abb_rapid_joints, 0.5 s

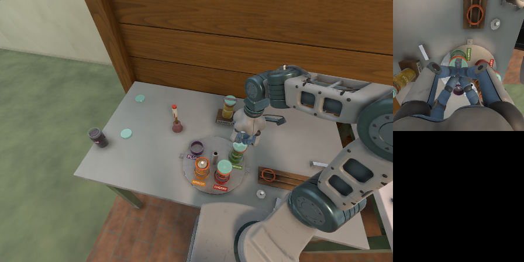R joints 38 -79 1 124 1 55 -94, 413 90 173, 0 -1 -100, -70 71 -1, 11, tips 0 -16 156, 14 0 155, 0 14 155, -16 0 156. Torso joints 597. Base. Camera 10 179 758, 56 13 -82, 23 -97 0
MoveAbsJ [38.0,-79.4,0.9,124.1,0.7,55.3,-94.0], vmax, fine, tool0;
g_MoveTo 11.3;
Set_thumb [0.0,-16.4,155.9];
Set_index [14.1,0.0,154.7];
Set_middle [0.0,14.0,154.8];
Set_ring [-16.5,0.0,156.1];
Set_torso [596.5];
Set_base [0.0,0.0,0.0];

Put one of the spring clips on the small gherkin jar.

MoveAbsJ [31.8,-85.8,1.5,126.5,15.7,54.3,-93.9], vmax, fine, tool0;
g_MoveTo 0.0;
Set_thumb [0.0,-9.3,152.2];
Set_index [5.1,0.0,149.8];
Set_middle [0.0,5.0,149.7];
Set_ring [-4.5,0.0,150.1];
